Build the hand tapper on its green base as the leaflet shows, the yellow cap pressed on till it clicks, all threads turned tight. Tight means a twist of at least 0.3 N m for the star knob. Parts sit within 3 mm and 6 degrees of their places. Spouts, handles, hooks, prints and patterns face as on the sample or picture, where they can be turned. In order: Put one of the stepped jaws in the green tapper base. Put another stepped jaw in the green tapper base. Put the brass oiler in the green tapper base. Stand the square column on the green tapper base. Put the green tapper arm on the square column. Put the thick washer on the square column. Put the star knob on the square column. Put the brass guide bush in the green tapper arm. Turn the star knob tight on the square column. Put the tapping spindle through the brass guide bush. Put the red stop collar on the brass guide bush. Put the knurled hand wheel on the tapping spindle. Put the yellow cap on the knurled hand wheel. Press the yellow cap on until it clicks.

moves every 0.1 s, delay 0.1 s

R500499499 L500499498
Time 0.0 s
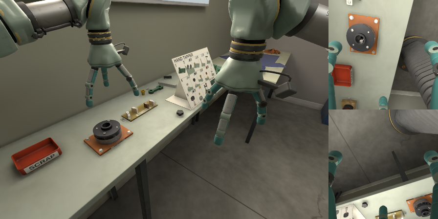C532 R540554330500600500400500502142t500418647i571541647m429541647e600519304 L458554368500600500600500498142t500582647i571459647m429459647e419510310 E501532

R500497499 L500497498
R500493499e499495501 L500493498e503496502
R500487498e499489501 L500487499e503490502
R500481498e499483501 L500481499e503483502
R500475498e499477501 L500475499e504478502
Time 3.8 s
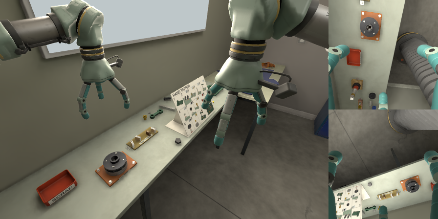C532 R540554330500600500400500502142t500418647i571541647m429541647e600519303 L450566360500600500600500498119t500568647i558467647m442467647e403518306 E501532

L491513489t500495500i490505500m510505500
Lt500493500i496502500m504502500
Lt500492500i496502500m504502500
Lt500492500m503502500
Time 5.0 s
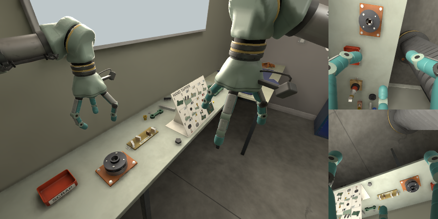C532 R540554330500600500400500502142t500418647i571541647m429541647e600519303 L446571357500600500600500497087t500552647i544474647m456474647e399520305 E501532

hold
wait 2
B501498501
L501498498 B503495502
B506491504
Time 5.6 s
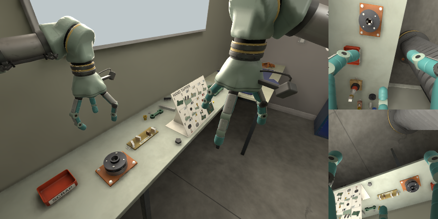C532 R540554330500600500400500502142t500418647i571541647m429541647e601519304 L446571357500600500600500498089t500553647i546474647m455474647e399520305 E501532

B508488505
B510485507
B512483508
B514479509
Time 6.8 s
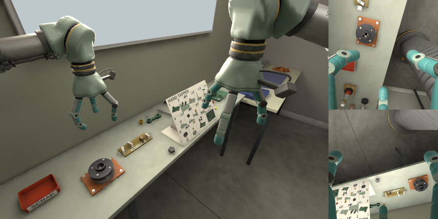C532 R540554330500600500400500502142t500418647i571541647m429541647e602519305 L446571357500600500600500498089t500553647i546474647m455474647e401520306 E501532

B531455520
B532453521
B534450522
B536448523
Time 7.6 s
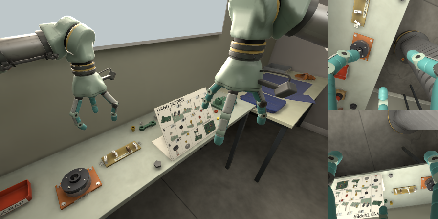C532 R540554330500600500400500502142t500418647i571541647m429541647e603519306 L446571357500600500600500498089t500553647i546474647m455474647e401520306 E501532

B542440527
B543439527
B543437528
L501499499 B544436529
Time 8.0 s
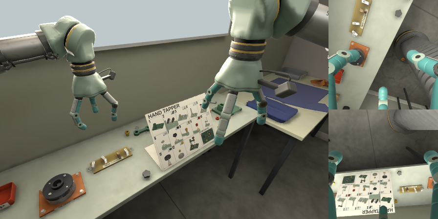C532 R540554330500600500400500502142t500418647i571541647m429541647e603519307 L446571357500600500600500498089t500553647i546474647m455474647e401520306 E501532

B545435529
B546435529
B546434530
B547433530
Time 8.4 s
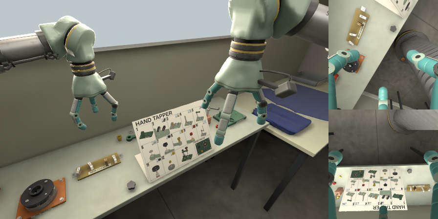C532 R540554330500600500400500502142t500418647i571541647m429541647e603519307 L446571357500600500600500498089t500553647i546474647m455474647e401520306 E501532

B547433530
B547433530
B547433530
B547433530
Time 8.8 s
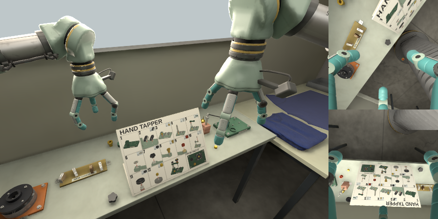C532 R540554330500600500400500502142t500418647i571541647m429541647e603519307 L446571357500600500600500498089t500553647i546474647m455474647e401520306 E501532

B547433530
B546433530
B546434530
B546434530
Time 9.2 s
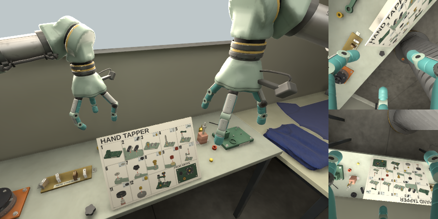C532 R540554330500600500400500502142t500418647i571541647m429541647e603519307 L446571357500600500600500498089t500553647i546474647m455474647e401520306 E501532

B546435530
B545436529
B544438528
B543438527
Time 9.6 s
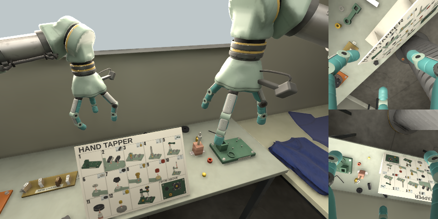C532 R540554330500600500400500502142t500418647i571541647m429541647e602519306 L446571357500600500600500498089t500553647i546474647m455474647e401520306 E501532

B541439527
B540441527
B540443526
B539444525
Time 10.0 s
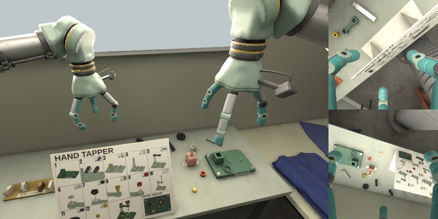C532 R540554330500600500400500502142t500418647i571541647m429541647e602519306 L446571357500600500600500498089t500553647i546474647m455474647e400520306 E501532

B537446524
B536448523
B535450522
B533452522
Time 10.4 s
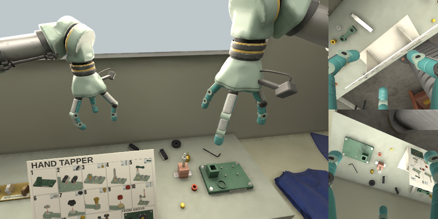C532 R540554330500600500400500502142t500418647i571541647m429541647e602519306 L446571357500600500600500498089t500553647i546474647m455474647e400520306 E501532

B531455521
B529457519
B528459518
B526461517
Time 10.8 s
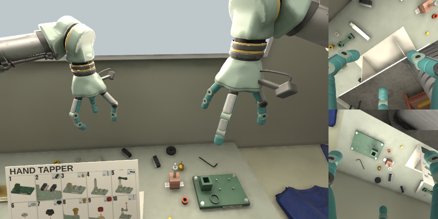C532 R540554330500600500400500502142t500418647i571541647m429541647e602519305 L446571356500600500600500498089t500553647i546474647m455474647e400520305 E501532

B524464516
B522467515
B521470514
B519473512
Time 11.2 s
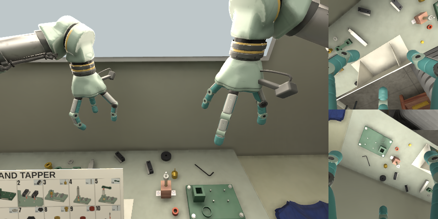C532 R540554330500600500400500502142t500418647i571541647m429541647e601519304 L446571356500600500600500498089t500553647i546474647m455474647e399520305 E501532

B516476510
B514479509
B512481509
B510484507
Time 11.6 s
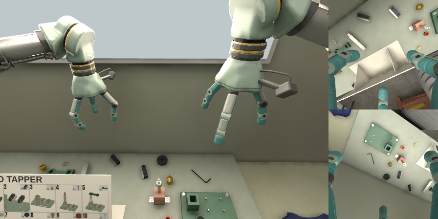C532 R540554330500600500400500502142t500418647i571541647m429541647e601519304 L446571356500600500600500498089t500553647i546474647m455474647e399520304 E501532

B508488505
B506491504
B504494503
hold
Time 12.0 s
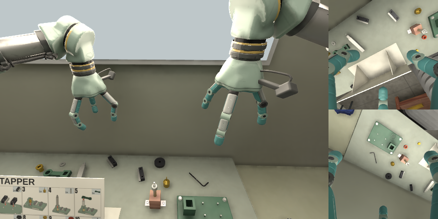C532 R540554330500600500400500502142t500418647i571541647m429541647e600519303 L446571356500600500600500498089t500553647i546474647m455474647e398520304 E501532

hold
hold
E500506
E502526
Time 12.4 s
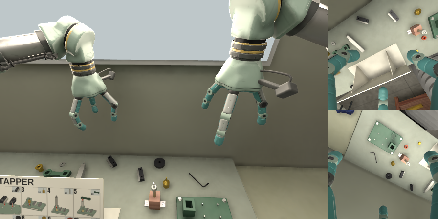C532 R540554330500600500400500502142t500418647i571541647m429541647e601519303 L446571356500600500600500498089t500553647i546474647m455474647e399520305 E501532

E504556
E506581
E506588
E505572
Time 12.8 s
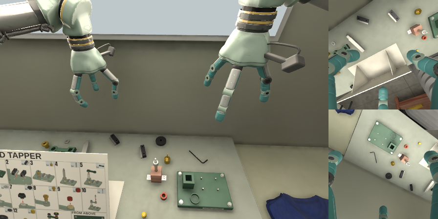C545 R542550332500600500400500504142t500418647i571541647m429541647e601515304 L448567360500600500600500496089t500553647i546474647m455474647e400516308 E502545

hold
hold
hold
hold
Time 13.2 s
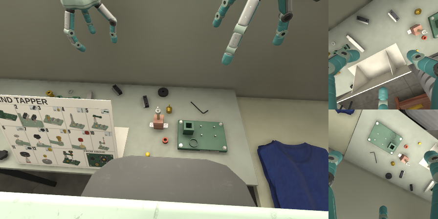C556 R543547334500600500400500505142t500418647i571541647m429541647e603512306 L450564363500600500600500495089t500553647i546474647m455474647e401513313 E503556

hold
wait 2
Le504497501
Le506489498
Le508482495
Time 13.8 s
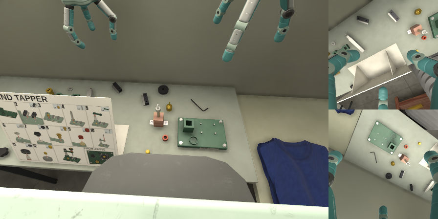C556 R543547334500600500400500505142t500418647i571541647m429541647e603512305 L450564363500600500600500495089t500553647i546474647m455474647e401512312 E503556

Le510478494
Le511477493
Le513477494
Le514478494
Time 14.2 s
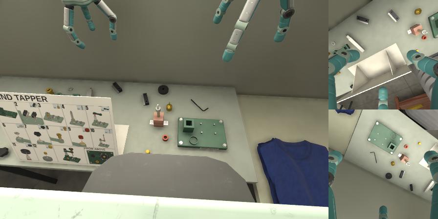C556 R543547334500600500400500505142t500418647i571541647m429541647e602512305 L450564363500600500600500495089t500553647i546474647m455474647e404504309 E503556

hold
hold
hold
hold
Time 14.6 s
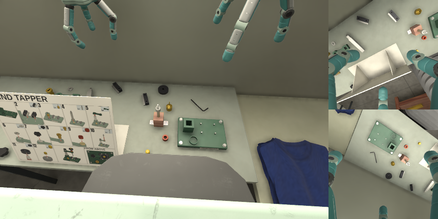C556 R543547334500600500400500505142t500418647i571541647m429541647e602512306 L450564363500600500600500495089t500553647i546474647m455474647e406500308 E503556

L498505501501493500500i499500500m501501500
L497513504501485500500t500495500i494503500m506504500
L494524507501479500500t500500499i499500500m501500500
L493532510501477500500t500494499i493504499m507504499
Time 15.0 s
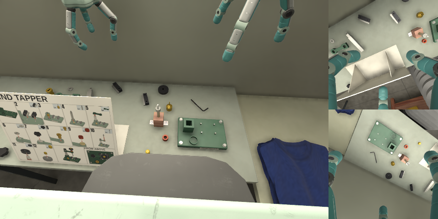C556 R543547334500600500400500505142t500418647i571541647m429541647e602512306 L449568365500600500600500508083t500550647i543475647m458476647e405503309 E503556

L491538512501477500500t500501500i502499500m498499500
L491540513502477500500
L491540514502477500500e501522513
L492539513502478500500
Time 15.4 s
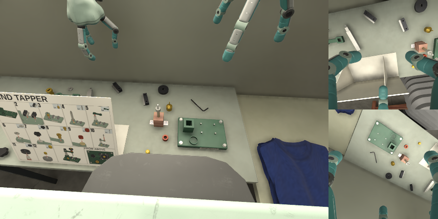C556 R543547334500600500400500505142t500418647i571541647m429541647e603512305 L446581369500600502594500534085t500551647i544474647m456475647e404510312 E503556

L492538513502478500500t500501500
L492539513502478500500
L491539513502477499500
L491539514502477499500
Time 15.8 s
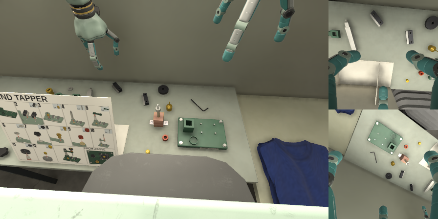C556 R543547334500600500400500505142t500418647i571541647m429541647e602512305 L443594374499600503582499557086t500552647i544474647m456475647e404517316 E503556

L491539513502477499500
L491539513502477499500
L491539513502477499500
L491539513502477499500
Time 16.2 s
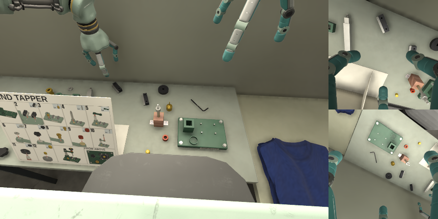C556 R543547334500600500400500505142t500418647i571541647m429541647e603512305 L440608379499600505564497577086t500552647i544474647m456475647e404526320 E503556

L492539513502478499500
L492539513502478499500
L491539513502478499500
L491539514502477499500
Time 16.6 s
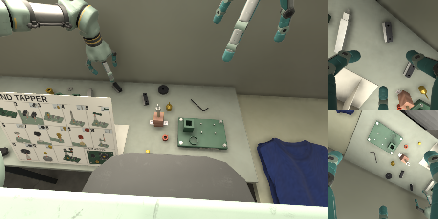C556 R543547334500600500400500505142t500418647i571541647m429541647e603512305 L437622384499600506542495591086t500552647i544474647m456475647e406536323 E503556

L491539513502477499500
L491539513502477499500
L492539512502478499500
L492538512502478499500
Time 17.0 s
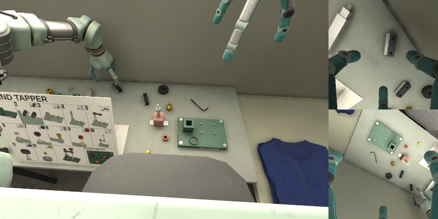C556 R543547334500600500400500505142t500418647i571541647m429541647e603512305 L434635389499600507516493598086t500552647i544474647m456475647e409547325 E503556

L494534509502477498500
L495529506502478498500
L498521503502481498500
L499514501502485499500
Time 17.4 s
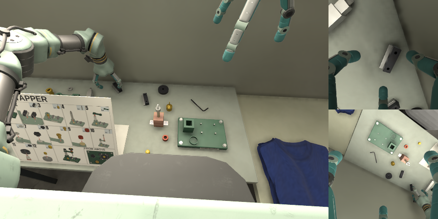C556 R543547334500600500400500505142t500418647i571541647m429541647e602512305 L432646392499600509491491599086t500552647i544474647m456475647e412556326 E503556

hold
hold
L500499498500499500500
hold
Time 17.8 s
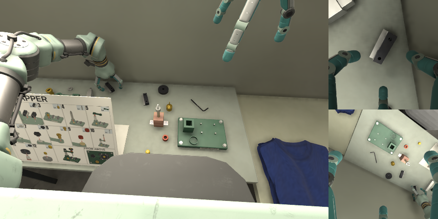C556 R543547334500600500400500505142t500418647i571541647m429541647e603512305 L432648393498600510483490598086t500552647i544474647m456475647e413557327 E503556

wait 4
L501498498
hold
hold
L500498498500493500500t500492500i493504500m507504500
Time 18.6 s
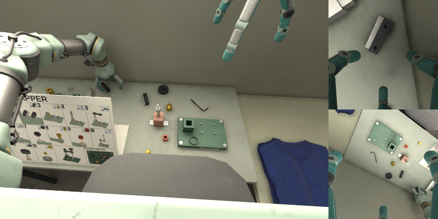C556 R543547334500600500400500505142t500418647i571541647m429541647e602512305 L432648393498600509483491598086t500552647i544474647m456475647e413557327 E503556

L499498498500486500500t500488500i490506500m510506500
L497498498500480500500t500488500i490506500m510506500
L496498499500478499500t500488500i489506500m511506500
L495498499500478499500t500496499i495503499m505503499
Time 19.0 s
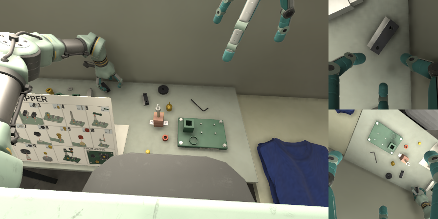C556 R543547334500600500400500505142t500418647i571541647m429541647e602512305 L431648393497600509465491593062t500538647i534480647m466481647e413557327 E503556

L495498499500478499500t500485496i481511494m519511494
L495498498500478500500t500498500i498501500m502501500
L495498498500478500500t500487497i484509495m516509495
L495498498500478500500t500503502i505497503m495497503
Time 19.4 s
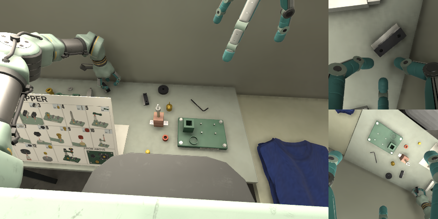C556 R543547334500600500400500505142t500418647i571541647m429541647e603512305 L429648393496600508442491581039t500529645i524486645m477487645e414558327 E503556

L496498499500478500500m495497502
L496498499500478500500
L495498499500478500500i504498501
L495498498500478500500t500501500
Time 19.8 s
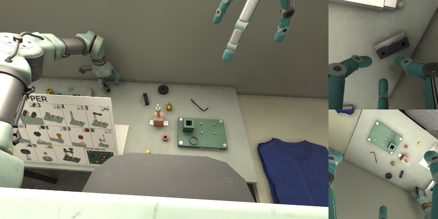C556 R543547334500600500400500505142t500418647i571541647m429541647e602512305 L428648393494600506423491564047t500532647i527484647m472484647e415558327 E503556

L495498498501478500500
L496498498501478500500
L495498499501478500500
L495499499501478500500
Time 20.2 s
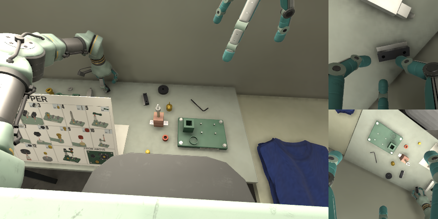C556 R543547334500600500400500505142t500418647i571541647m429541647e603512305 L426648393493600505410491542048t500532647i528484647m472484647e415559327 E503556

L496499499501478500500
L496499498501478500500
L496499498501478501500
L495499498501478501500
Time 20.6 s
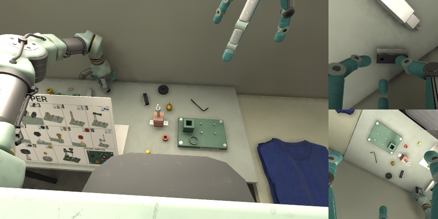C556 R543547334500600500400500505142t500418647i571541647m429541647e602512305 L424648394491600504402491517048t500532647i528484647m472484647e416559328 E503556

L496500499501478501500
L496500498501478500500
L498501498501479500500
L499500498501482501500
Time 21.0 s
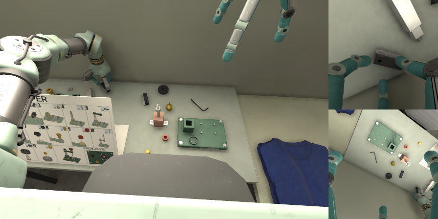C556 R543547334500600500400500505142t500418647i571541647m429541647e602512305 L423649394490599503401490492048t500532647i528484647m472484647e418561328 E503556

L500500498501486501500
hold
L500499497501496500500
hold
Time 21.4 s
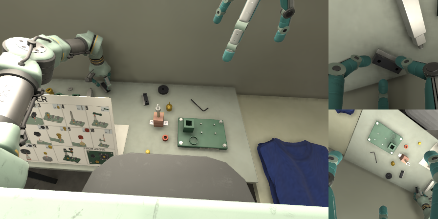C556 R543547334500600500400500505142t500418647i571541647m429541647e602512305 L423650394489599502403489479048t500532647i528484647m472484647e419561328 E503556

hold
L500498498500500500500
hold
L501498497
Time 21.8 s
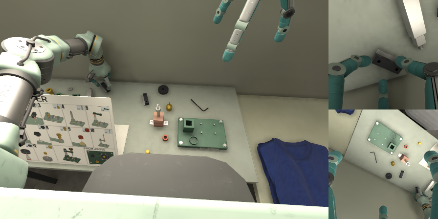C556 R543547334500600500400500505142t500418647i571541647m429541647e603512305 L423650394489599502403490479048t500532647i528484647m472484647e419562328 E503556

L501503496
L501511496
L501517496
L501517496
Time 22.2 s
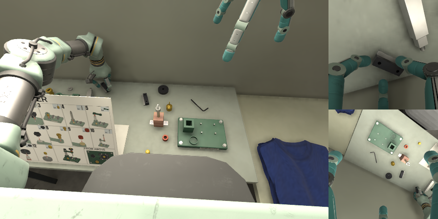C556 R543547334500600500400500505142t500418647i571541647m429541647e603512305 L423653394489599502403490479048t500532647i528484647m472484647e420564328 E503556

L501512497
hold
L501501497
hold
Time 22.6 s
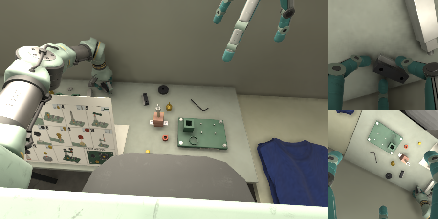C556 R543547334500600500400500505142t500418647i571541647m429541647e602512305 L423656393489599502403490479048t500532647i528484647m472484647e422567328 E503556

Lt500495500i495503500m505503500
hold
Lt500495500i495503500
Lt500495500i495503500m505503500
Lt500495500i495503500m505503500
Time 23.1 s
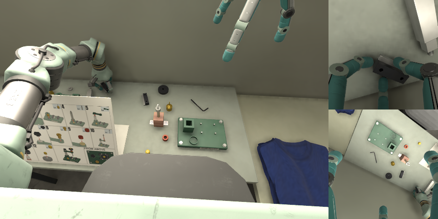C556 R543547334500600500400500505142t500418647i571541647m429541647e602512305 L423656393489599502403490479038t500527646i523487647m477486647e421567328 E503556

Lt500495500i495503500m505503500
Lt500495500i495503500m505503500
Lt500495500i499501499m505503500
Lt500495500m505503500
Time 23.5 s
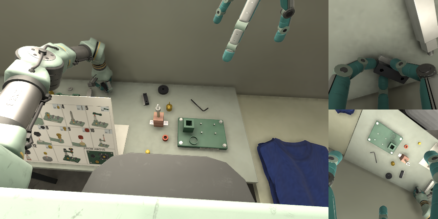C556 R543547334500600500400500505142t500418647i571541647m429541647e602512305 L423656393489599502403490479025t500521647i518489647m482490647e421567328 E503556

Lt500495500m501501499
Lt500496498i493504497m506504496
Lt500490495i484509493m515510491
Lt500485491i477513487m523515485
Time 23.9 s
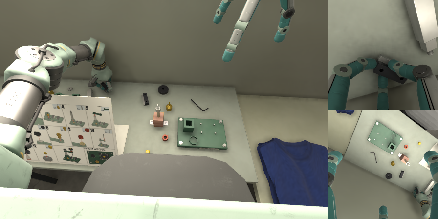C556 R543547334500600500400500505142t500418647i571541647m429541647e602512305 L423656394489599502403490479022t500518647i518490646m484490647e421567328 E503556

Lt500486492i481511489m520513488
Lt500489494i486508493m515511491
Li486507493
hold
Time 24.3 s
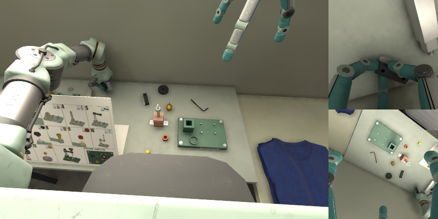C556 R543547334500600500400500505142t500418647i571541647m429541647e602512305 L423656393489599502403490479019t500518646i515492645m485491646e421567328 E503556

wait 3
L500497497
hold
Lm514512491
L501497497
hold
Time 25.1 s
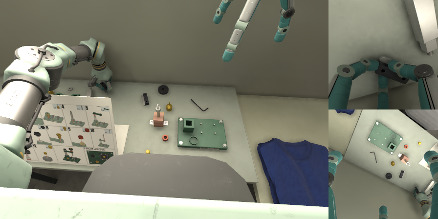C556 R543547334500600500400500505142t500418647i571541647m429541647e603512305 L423656393489599502403490479019t500518646i515492645m485492646e421567328 E503556

hold
hold
R510503495t500508500i493496500m507496500 L504488496
R520508492t500512500i490494500m510494500 L510478493500501500500e497479503
R536515487t500511500i490494500m510494500 L526471486500504500500e493467503
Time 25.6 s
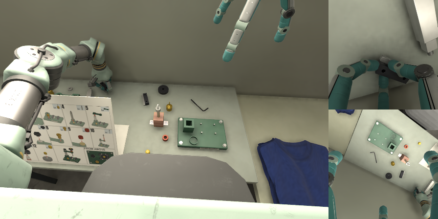C556 R544547333500600500400500505138t500423647i567539647m433539647e605513304 L424655393489599502403490479019t500518646i514492645m484492646e420564328 E503556

R547520483t500509499i491495499m509495499 L543471478500507500500t500487494m515512491e495464503
R556523480t500506500i491495500m509495500 L557474472500509500500t499485493i485508492m518513489e497474502
R558525479t500505500i491495500m509495500 L562478470500510500500t499483492i483509490m520515487
R558525479t500505500i490494500m510494500 L563480470500510500500t499482491i482510489m521515486
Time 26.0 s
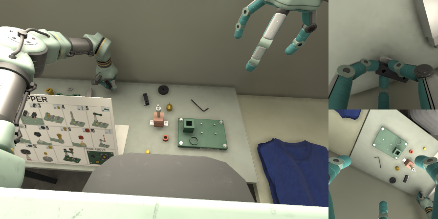C556 R559554329500600500400500505112t500434647i555532647m445532647e620520294 L437647387489599503401490487018t500518646i514492645m484492646e417553328 E503556

R556525479t500507500i490494500m510494500 L562482471500510500500t499482491
R556525480t500508500i490494500m510494500 L563483471500511500500t499482491
R556525480t500508500i490494500m510494500 L562484471500511500500
R556524480t500508500i490494500m510494500 L562483471500511500500
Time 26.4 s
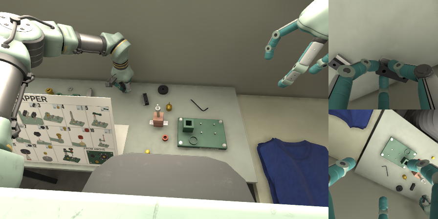C556 R578563322500600500400500505089t500443647i543525647m457525647e633528279 L458641378489599504401489499018t500518646i514492645m484492646e423547330 E503556

R554524480t500508500i490494500m510494500 L561483470499510500500
R548521482t500509500i489494500m511494500 L561483471500510499500
R540517484t500511500i491495500m509495500 L561484471500510499500
R528512488t500512500i495497500m505497500 L561484471500511499500t499482491i483509490m521516485
